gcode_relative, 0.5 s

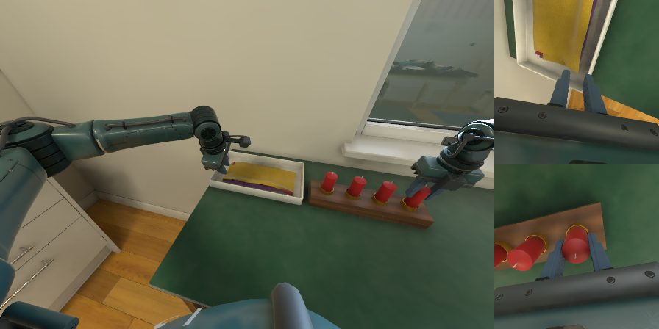R 548 -409 96, 13 -1 -99, -9 -100 0, 34. L 546 174 109, 38 -4 -93, -92 7 -38, 21. Base. Camera 114 16 482, 77 15 -62, 19 -98 0

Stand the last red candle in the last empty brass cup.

T1 G91 G1 X0.0 Y-0.1 Z-7.9 A0.0 B0.0 C0.0 S27.7
